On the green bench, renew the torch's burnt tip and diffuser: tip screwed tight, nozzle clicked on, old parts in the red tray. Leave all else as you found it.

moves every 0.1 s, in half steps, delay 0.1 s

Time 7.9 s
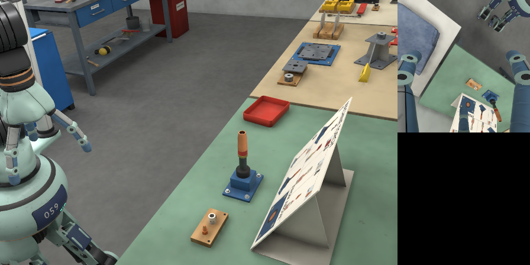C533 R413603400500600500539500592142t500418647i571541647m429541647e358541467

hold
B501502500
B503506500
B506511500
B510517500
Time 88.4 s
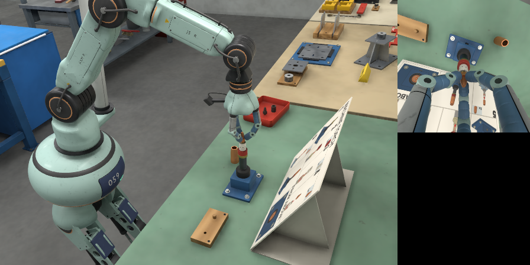C533 R518652471500600500578500562009t500488645i510506644m489507645e440558495

R500510500500608502500
R500510500502608502500
R500508500500608500500
R500508500500610500500
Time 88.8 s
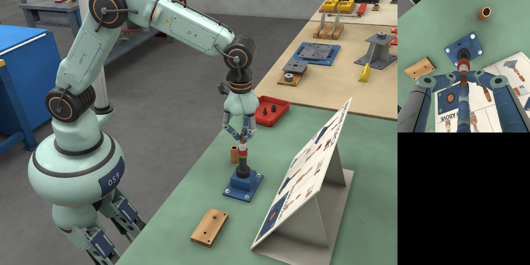C533 R518652471500600500599500486009t500488645i510506644m489507645e440558495

R500508500500610500500
R500508498500608500500
R500508500500608500500
R500506500500608500500
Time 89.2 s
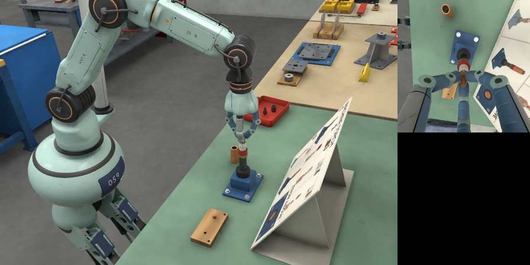C533 R518652471500600500557500418009t500487645i511505644m489506645e440559495

R502506498500608500500
R502506498500608500500t500503499i497500500m503495498
R500504498500608500500
R500504498500608500500
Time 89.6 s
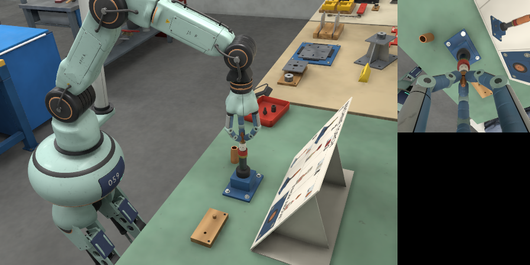C533 R518651471500600500480500402009t500487645i510506645m489506645e440559495

R500504498500610500500
R500504498500608500500
R500504498500610500500
R500502500500608500500
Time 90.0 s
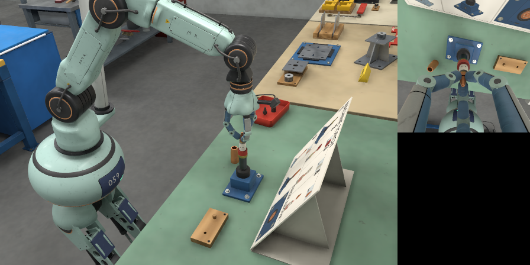C533 R518651471500600500415500447009t500487645i510506645m488505645e440559495

R500502500500602500500
R500502498500564500500
R500502498500522500500
Ri499499499m505497497
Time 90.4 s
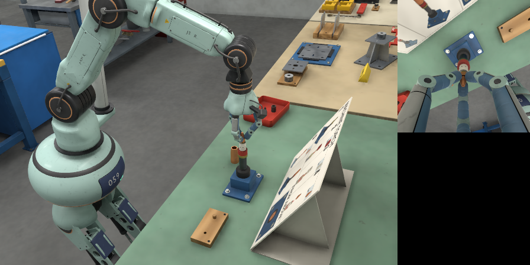C533 R518651471500600501400500503009t500487645i510506645m488505646e440558495

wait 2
R500500498
R500498498
hold
Ri499498499
Rm506497497
Rt499505498i497497498m508496496
Rt499504498i497498499m506497497
R500498500500490500500t500501500i499500500m502499499
R500500500500480500500t500498500i501501500m499501500
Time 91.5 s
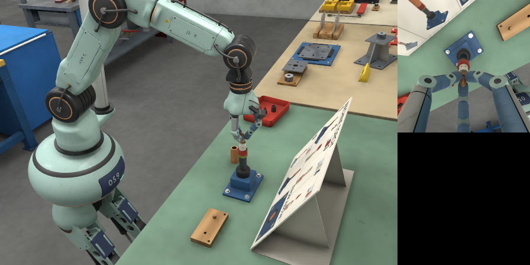C533 R518651471500600501400500503008t500488645i510505645m488505645e440558495

R500506500500472500500t500496500i503502500m497502500
R500512500500460500500t500496500i504502500m496502500
R500510500500434500500t500497500m497502500
R500504500500408500500
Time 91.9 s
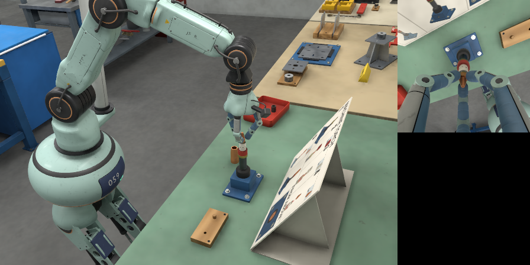C533 R518653471500600501403500476016t500484646i513507645m485507645e440559495

R500500502500396500500t500498500i502501500
R500500502500394500500
R500500500500394500500i502501501m499501501
R500500498500394500500t500499501i502501501
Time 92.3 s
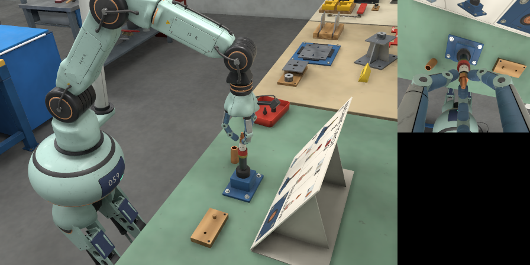C533 R518653471500600500448500415019t500482646i515508645m484508645e440559495

R500500500500392500500t500499501i502501501m499502501
R500500500500394500500
R500500500500394500500i501501501
R500500500500394500500
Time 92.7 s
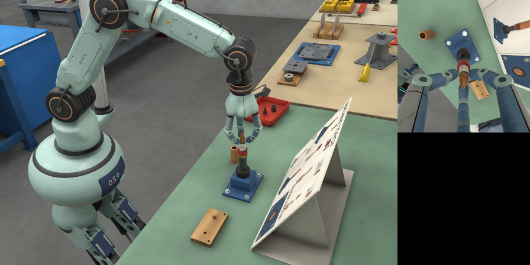C533 R518653471500600500526500403023t500480647i516509646m483510646e440559495

R500500500500392500500
R500500500500392502500
R500500500500394502500
R500500500502392500500
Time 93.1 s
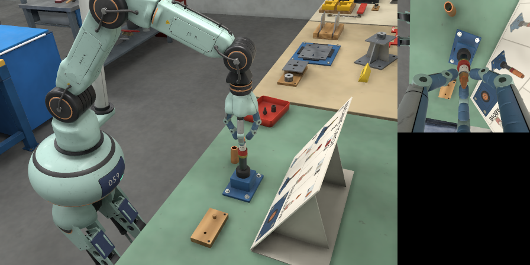C533 R518653471500600499588500452023t500480647i517510647m483510646e440559495

R500500500502392500500
R500500500500394500500
R500500500500394500500
R500500500500392500500
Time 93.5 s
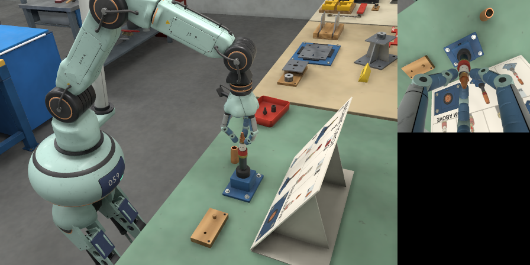C533 R518653471500600500595500531023t500480647i517510647m483510646e440559495

R500500500500394500500
R500500500500394500500
R500500500500392500500
R500500500500392500500
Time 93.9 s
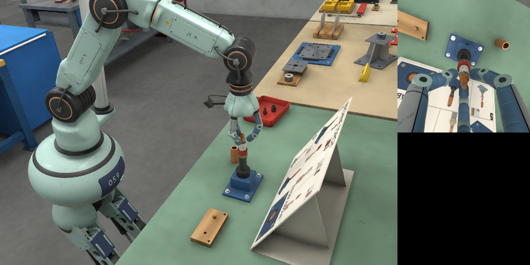C533 R518653471500600500543500590023t500480647i517510647m483510646e440559495

R500500500500392500500
R500500500500394500500
R500500500500394500500
R500500500500402500500t500505500i495497500m504498500
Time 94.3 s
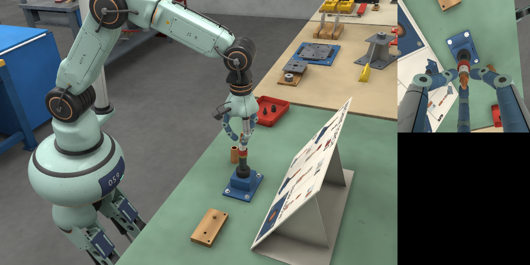C533 R518653471500600500464500593023t500480647i517510647m483510646e440559495

hold
R500500500500504500500t500505500i495497500m504497500
R500500500500554500500t500504500i496498500m504497500
R500500500500592500500t500504498i495497497m505497497
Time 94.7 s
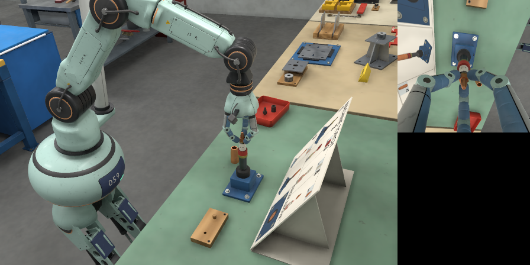C533 R518653471500600500444500583014t500486647i513507647m487508647e440559495

R500500500500606500500t500509495i488493492m511493493
R500500500498610500500t500513493i482490488m516490489
R500500500498610500500t500513493m516490489
R500498500500610500500i482491488m516489489
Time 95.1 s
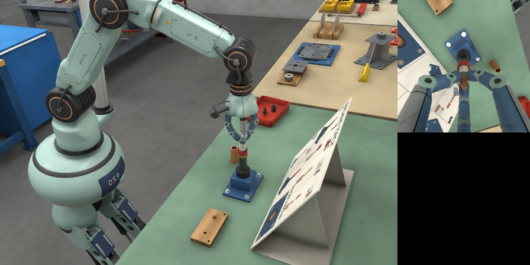C533 R518653471500600500520500598010t500488646i511506646m489507646e440559495

R500498498500610500500
R500498498500610500500t500513493
R500498500500610500500
R500498498500612500500
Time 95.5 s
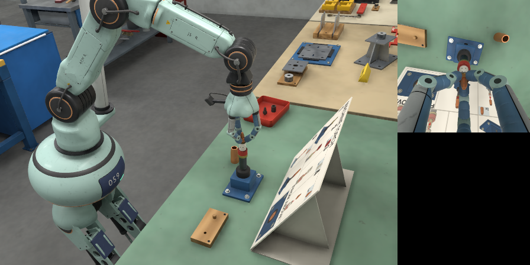C533 R518653471500600500586500551009t500488646i511506646m489507645e441559495

R500498498500610500500
R500498498498610500500
R500498498498610500500
R500498498500610498500
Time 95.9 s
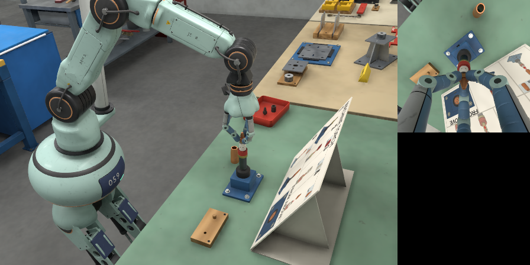C533 R518653471499600500596500471009t500488646i511506646m489507645e441559495

R500498498500610498500
R500498498500612500500
R500498498500610500500
R500498498500610500500
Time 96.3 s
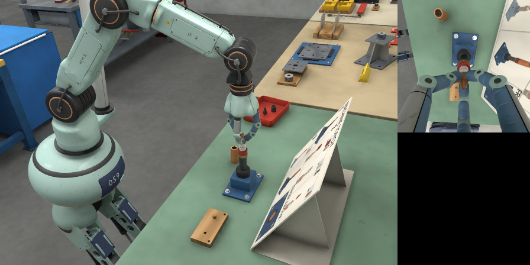C533 R518653471500600500543500409009t500488646i511505646m489507645e441559495

R498498498498610500500i482492489
R498498498498610500500
R498498498500608500500
R498498498500612500500
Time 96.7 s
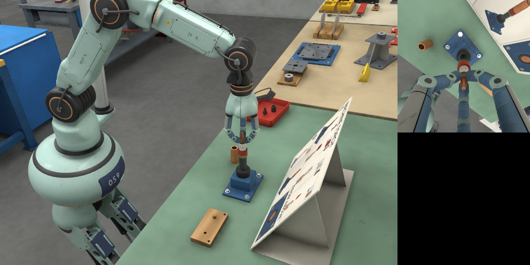C533 R518653471500600500462500407009t500488646i511506646m489507645e441559495

R498498498500610500500
R498498498498608500500
R498498498498610500500
R498498500500604500500
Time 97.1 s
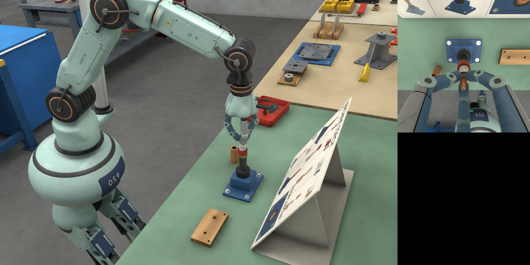C533 R518653471500600500406500465009t500488646i511506646m488506645e441559495

R498498500500566500500
hold
hold
hold
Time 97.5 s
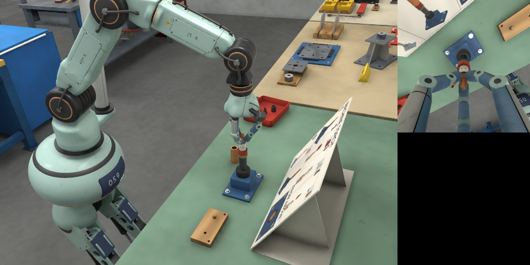C533 R518653471500600500400500504009t500488646i511506646m488506645e440559495

R500498500500490500500t500507496i491496495m508495495
R500498500500480500500t500501500i499500500m501500500
R498498500500472500500t500498500i502501500m498501500
R498500500500460500500t500496500i504501500m497502500
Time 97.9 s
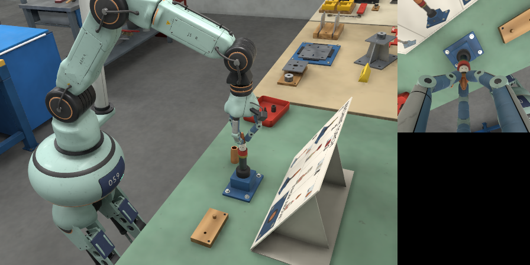C533 R518653471500600500400500494012t500487646i512507646m487507646e440559495

R500500500500434500500t500496499i503501499
R500500500500408500500
R500500500500396500500t500498500i502501500
R500500500500392500500i502502501
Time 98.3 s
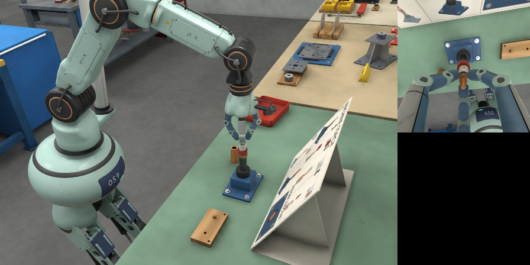C533 R518653471500600500418500442019t500482645i515508645m485509646e440559495

R500500500500392500500t500499501i502502501m499501501
R500500500500394502500t500499501
R500500500500394502500t500499501m498501501
R500500500502394500500
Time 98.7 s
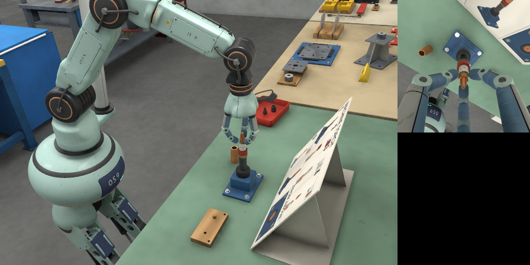C533 R518653471500600499486499401022t500481646i516510646m484509647e441559495

R500500500502394500500
R500500500500392500500
R500500500500392500500
R500500500500392500500
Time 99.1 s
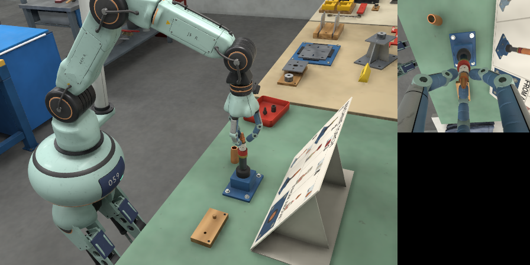C533 R518653471500600500562500421023t500480647i517510646m483510647e440559495

R500500500500392500500
R500500500500394500500
R500500500500394502500
R500500500500394502500
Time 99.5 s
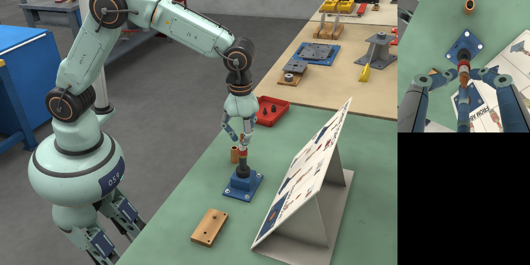C533 R518653471500600500600500491023t500480647i517510646m483510647e440559495

R500500500500394500500
R500500500502392500500
R500500500500392500500
R500500500500392500500
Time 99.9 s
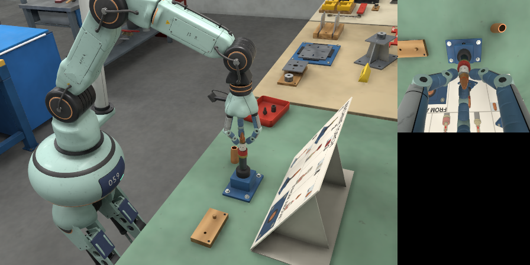C533 R518653471500600500575500566023t500480647i517510646m483510647e440559495

R500500500500392500500
R500500500500394500500
R500500500500394500500
R500500500500394500500
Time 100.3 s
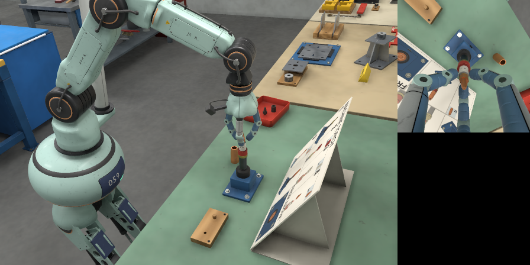C533 R518653471500600500504500600023t500480647i517510646m483510647e440559495

R500500500500394500500
R500500500500402500500t500506500i496498501m505498500
R500500500500448500500
R500500500500502500500t500506500i496497500m505497500
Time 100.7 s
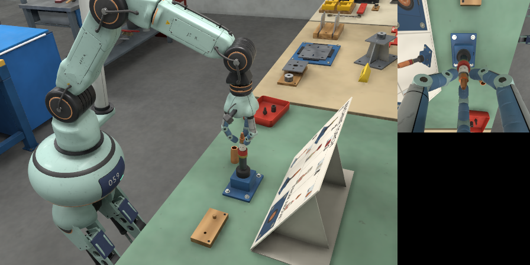C533 R518653471500600500436500577019t500483647i515509647m485509647e440559495

R500500500500554500500t500503499i497498499m503498499
R500500500500592500500t500507496i491495495m509494495
R500500500500608500500t500511494i486492492m514492491
R500500500500612500500t500512494i485492491m515491491
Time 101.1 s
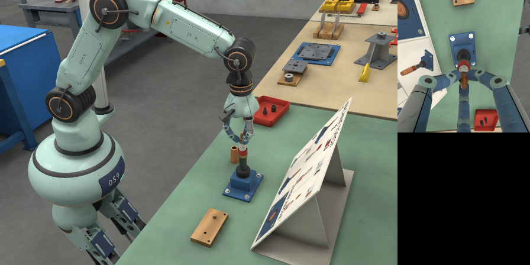C533 R518653471500600500478500598011t500487646i512506646m488507646e440559495

R500498500500610500500t500513493i483491489m517489489
R500498500500610500500t500514492i482490488m517489488
R500498500500610500500
R500498500500610500500
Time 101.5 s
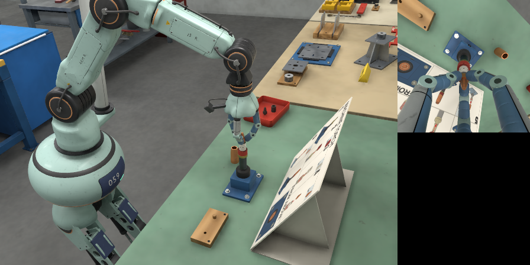C533 R518653471500600500558500581009t500488646i511506646m489507646e440559495

R500498498500610500500
R500498498500610500500
R500498498500610500500
R500498498500610500500
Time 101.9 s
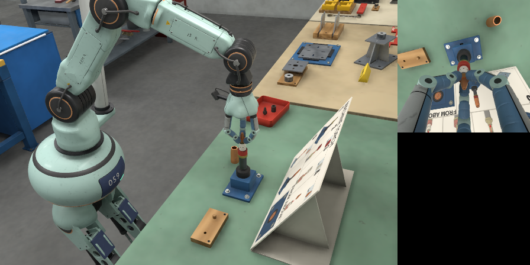C533 R518653471500600500599500512009t500488646i512506646m489507646e440559495

R500498498498610500500
R500498498498608500500i481491488m516488489
R500498498500610500500
R500498498500610500500
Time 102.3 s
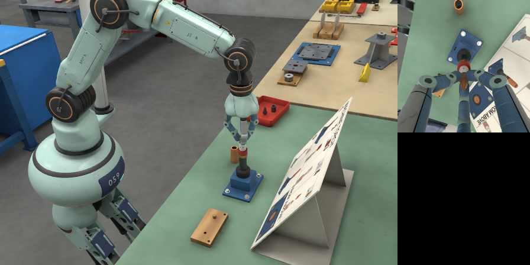C533 R518654471500600500576500435009t500488646i511506646m489507645e441559495

R500498498500612500500
R500498498500610500500
R498498498500610500500
R498498498498610500500
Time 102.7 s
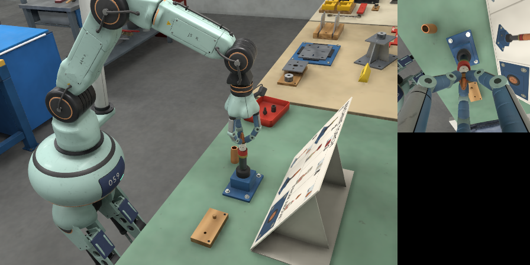C533 R518654471500600500503500400009t500487646i511505645m489506646e441559495

R498498498498610500500
R498498498500610500500t500515492i482492489
R498498498500612500500
R500498498498612500500
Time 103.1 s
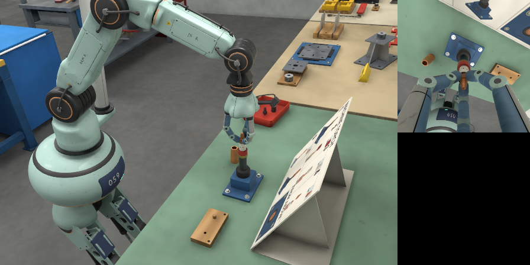C533 R518654471500600501428500431009t500487646i511506645m489506646e441559495

R500498500498610500500
R498498500500602500500
R498498500500564500500
hold
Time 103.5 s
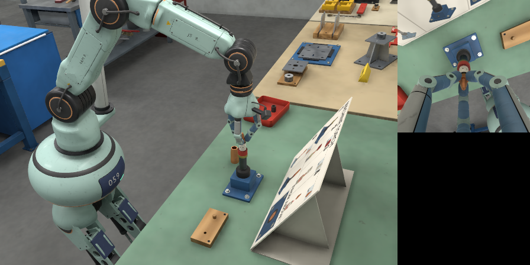C533 R518654471500600500400500500009t500487646i510506645m488506646e441559495

hold
Rt500510495i489494494m512493493
R500498500500498500500t500508496i492495495m509495495
R500498500500490500500t500503499i497498499m503498499
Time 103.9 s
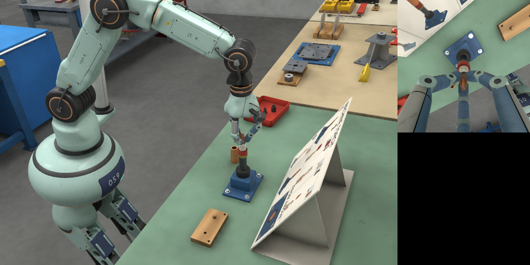C533 R518654471500600500400500504010t500487646i511506646m488506646e441559495

R500498500500480500500t500499500i501500500m499500500
R498500500500472500500t500497500i502501500m498501500
R498500500500462500500t500496499i504502499m497502499
R500500500500434500500
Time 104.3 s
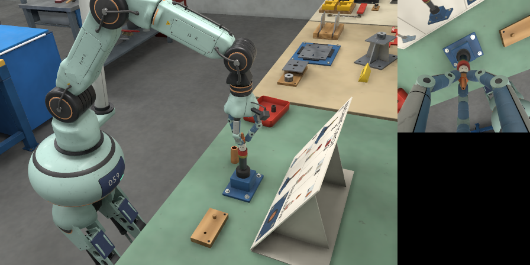C533 R518653471500600500402500483016t500484646i513508646m486507646e440559495

R500500500500408500500t500498500i502501500
R500500500500396500500t500498501i502501501m499501501
R500500500500394500500i502501501m499501501
R500500500500392500500m499501501
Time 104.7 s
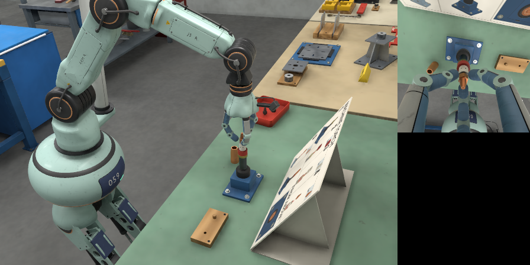C533 R518653471500600500440500420021t500481646i516509646m484509646e440559495

R500500500500394500500t500499500m499501500
R500500500502392502500
R500500500502392502500
R502500498500394500500
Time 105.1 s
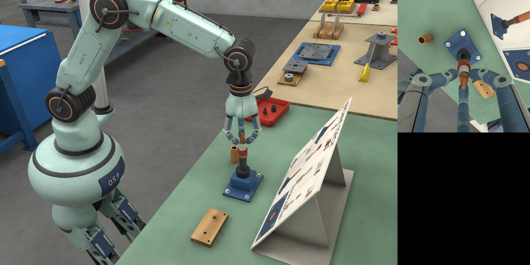C533 R518653471500600500517500401023t500480646i516509646m483510646e441559495

R500500500500394500500
R500500500500392500500
R500500500500392500500
R500500500500394500500
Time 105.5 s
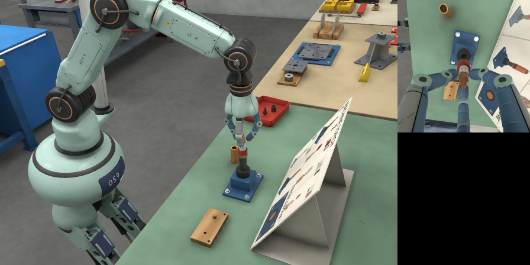C533 R518653471500600500583500444023t500480646i516509646m483510646e441559495

R500500500502394500500
R500500500502392500500
R500500500500394500500
R500500500500394500500
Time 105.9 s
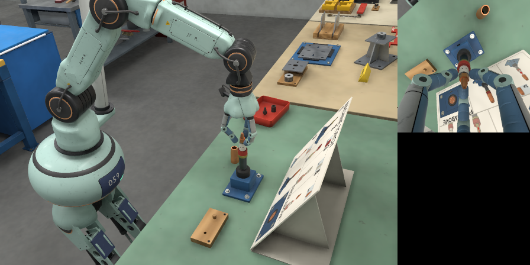C533 R518653471500600500598500521023t500480646i516509646m483510646e440559495

R500500500500394500500
R500500500500394500500
R500500500500394500500
R500500500500392500500
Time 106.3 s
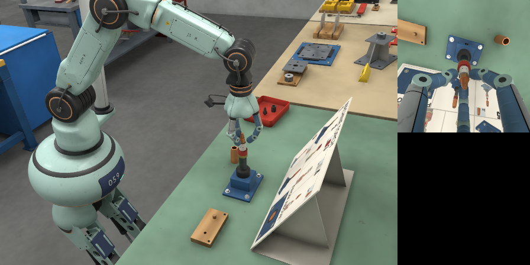C533 R518653471500600500552500585023t500480646i516509646m483510646e440559495

R500500500500392500500
R500500500500392500500
R500500500500394500500
R500500500500392500500
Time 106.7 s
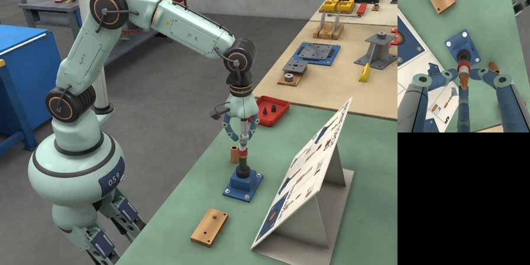C533 R518653471500600500474500597023t500480646i516509646m483510646e441559495

R500500500500402500500t500505500i496498500m504498500
hold
R500500500500502500500t500505500m504498500
R500500500500554500500t500504500i496498500m504498500
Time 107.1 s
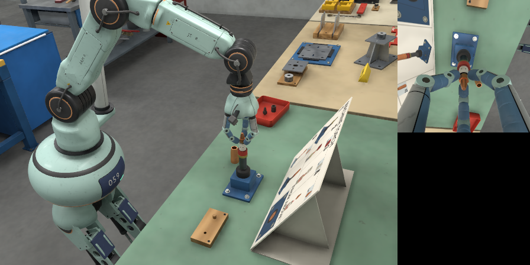C533 R518653471500600500439500579015t500485646i513508646m486508647e441559495

R500500500500592500500t500502499i497498499m503498499
R500500500498608500500t500506497i492495495m509495495
R500500500498610500500t500511493i485492490m515490490
R500500500500610500500t500514492i482491488m518488488
